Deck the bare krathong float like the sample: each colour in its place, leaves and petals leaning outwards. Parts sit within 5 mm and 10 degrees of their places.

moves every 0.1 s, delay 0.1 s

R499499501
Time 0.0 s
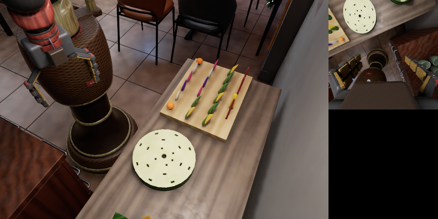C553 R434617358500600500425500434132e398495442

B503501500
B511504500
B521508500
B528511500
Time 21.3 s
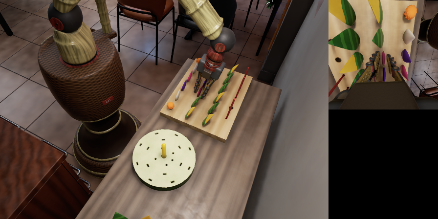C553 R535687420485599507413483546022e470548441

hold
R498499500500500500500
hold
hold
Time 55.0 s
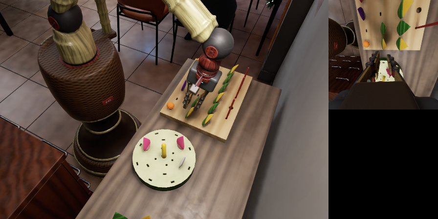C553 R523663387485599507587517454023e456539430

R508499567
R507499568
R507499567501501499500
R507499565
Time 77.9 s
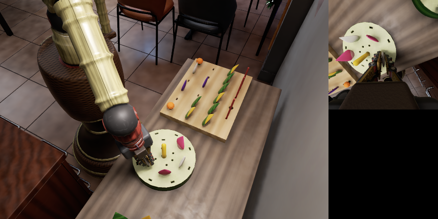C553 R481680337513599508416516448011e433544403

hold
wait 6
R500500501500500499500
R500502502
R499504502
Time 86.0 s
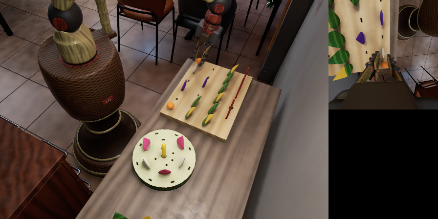C553 R535673455485599508413483546023e463539458

R494528503
R494526503
R496520502
R497514501
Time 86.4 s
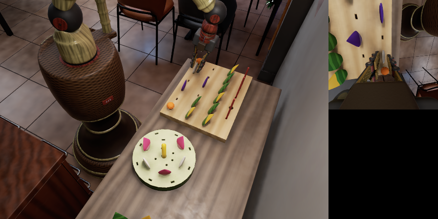C553 R534684456486599507413484546023e467543459

R498508500
R498504500500500500487
hold
hold
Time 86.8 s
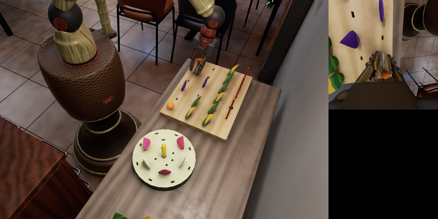C553 R533688456485599507413484546023e469545459

hold
hold
hold
hold
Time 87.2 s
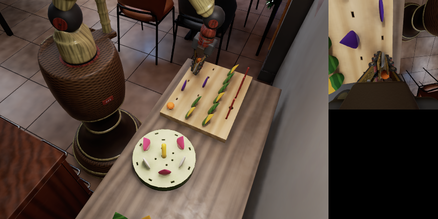C553 R533688456486599507413484546010e469545459

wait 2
R498494500
R498491501
R498487501
R498485500
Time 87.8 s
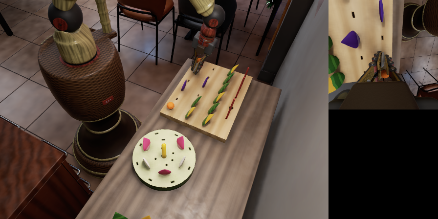C553 R533687456486599507413484546010e468544459

R500479499
R501471498
R502461496500498500500
R501454491500495500500
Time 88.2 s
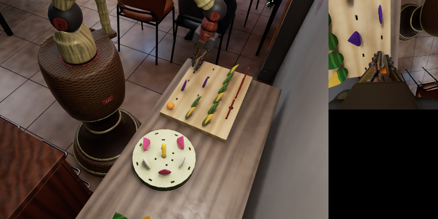C553 R534679456486599507413484546010e465540459

R496456479500490500500
R489464465500484500500
R480477451500475500500
R474488442500467500500
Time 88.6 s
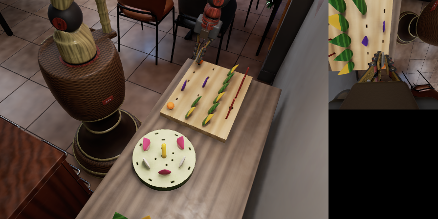C553 R533663448486599505407485535010e457534457

R471495440499461501500
R472498441499459500500
R473499444499458500500
R473499445499458500500
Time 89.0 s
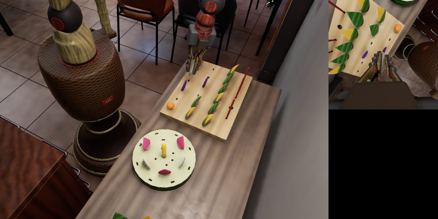C553 R524660428485599499401485493010e450531451

R474498446498457500500
R474499447498457500500
R473499446499457501500
R473500444499458501500
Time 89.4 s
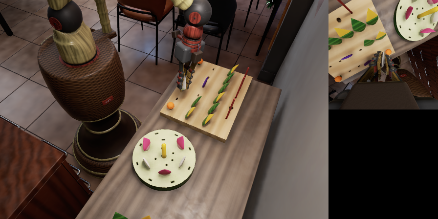C553 R513660403489599490426485435010e443529445

R472503441499459500500
R472508441498460500500
R474517445498466500500
R477526454499472500500
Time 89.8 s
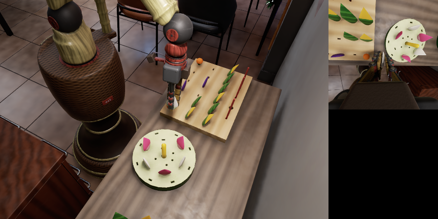C553 R503662380496599486472485405010e437528438

R484532467499481500500
R490533480499489500500
R495528491498495500500
R497520497499498500500
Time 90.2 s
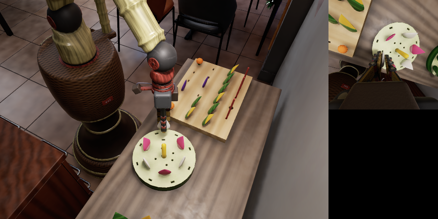C553 R496673366500599485501485401010e439533429

R499511500499499500500
R499505500
R499502500
hold
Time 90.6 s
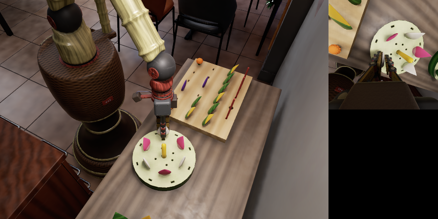C553 R496680365500599484503484401010e441535426

hold
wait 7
R498498501
R498499502
R499502501
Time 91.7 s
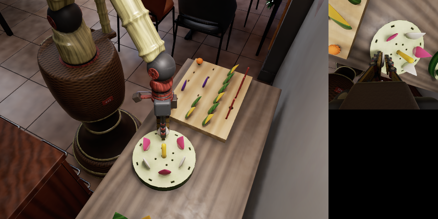C553 R496680365500599484503484401010e441536426

R499504501
R499505500
R499505500
R499505500
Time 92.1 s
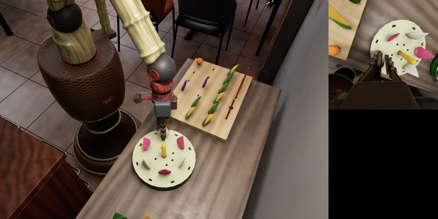C553 R496682365500599484503484401010e442536426

R498504500
R498504500
R498505500
R499505500
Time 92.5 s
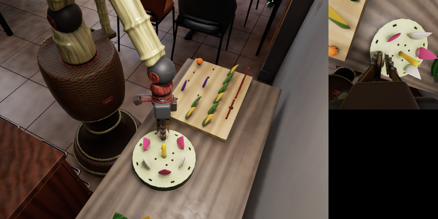C553 R496684365500599484503484401010e443537425

R499505500
hold
hold
hold
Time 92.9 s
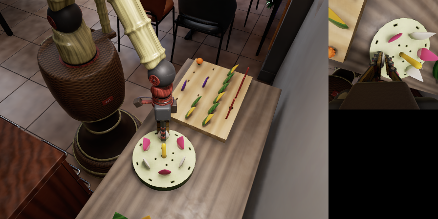C553 R496686365500599484503484401010e444539424

hold
hold
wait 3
R499498501500500500508
hold
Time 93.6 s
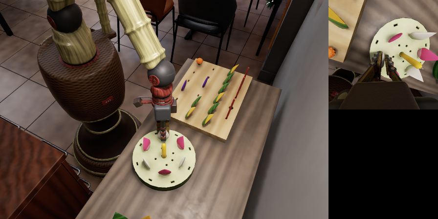C553 R496686365500599484503484401010e444539424

hold
hold
hold
hold
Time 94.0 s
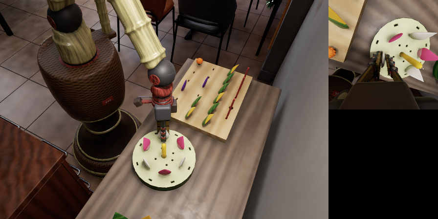C553 R496686365500599484503484401018e444539424

R498497500
R498493501
R498486502
R499477503500499499500
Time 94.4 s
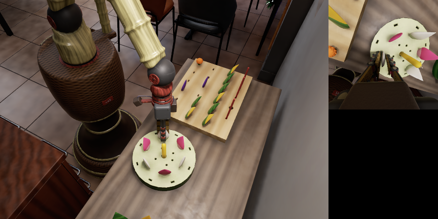C553 R496685366500599484503484401018e444538424

R499471504
R499467505
R498468508
R500474512501500500500
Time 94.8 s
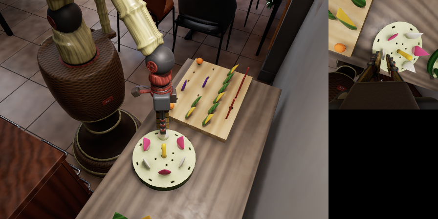C553 R496674367501599484504484401018e439533429

R503483520502500500525
R507495533504500501500
R509502545506500501500
R511507554509500501500
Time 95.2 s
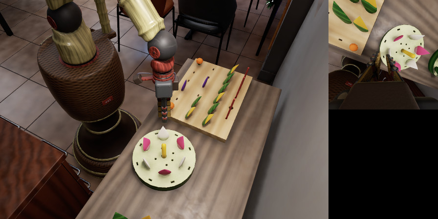C553 R498669377501599487504487401018e436529435

R512509556510500500500
R510511549508500500500
R507512538506500500500
R504513522
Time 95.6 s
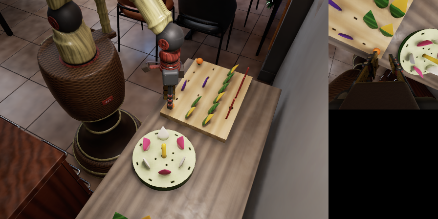C553 R502673398500600497504497400040e439529439

R501512510
R499509503501500499500
R499504501
hold
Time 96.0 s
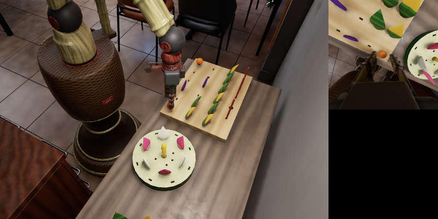C553 R503678402500600499504499400043e442531440

R499499500
hold
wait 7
R498502500
R498506500501500500500
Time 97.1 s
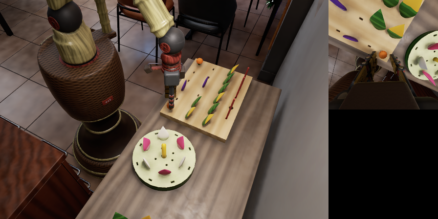C553 R503678402500600500504500400043e442531439

R498512501
R499515501
R498514501
R499509500500500499500
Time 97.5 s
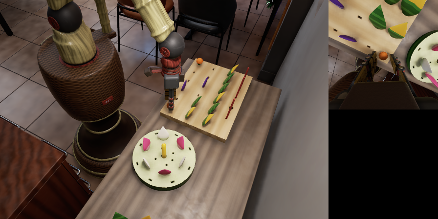C553 R503683402500600501504501400043e445533437

R498504500
R498502500500500500486
R499500500500500500500
hold
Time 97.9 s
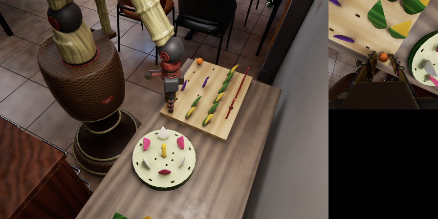C553 R503686402500600501504501400043e446535437

hold
hold
hold
R498498500
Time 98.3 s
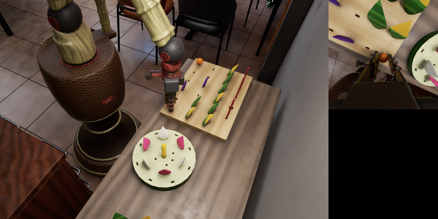C553 R503686402500600501504501400030e446535436

R498495500
R498491500
R499487500
R499485500
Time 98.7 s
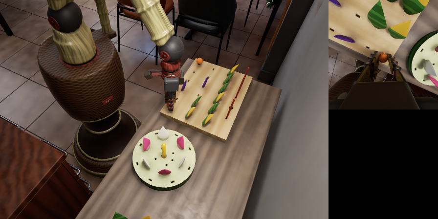C553 R503685402500600501504501400030e445534437

R499478500
R498471498
R496461491500498500500
R493457482500496500500
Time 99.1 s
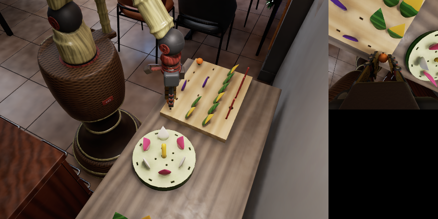C553 R503677402500600501504501400030e441531439

R491458468500492500500
R488465456500489500500
R486475444500485500500
R483484438500482501500
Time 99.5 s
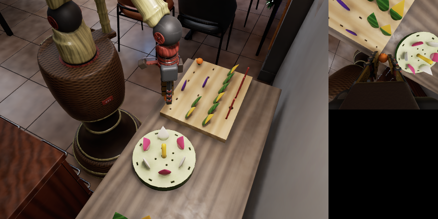C553 R500662390501600501513501401030e434526439

R482491434499481501500
R482496434499481500500
R482501436498483500500
R483506441498485500500
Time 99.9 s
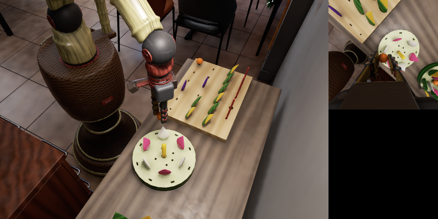C553 R494657365500600502538501407030e434529428

R487517455498489500500
R491527469499493500500
R495535485
R498536494
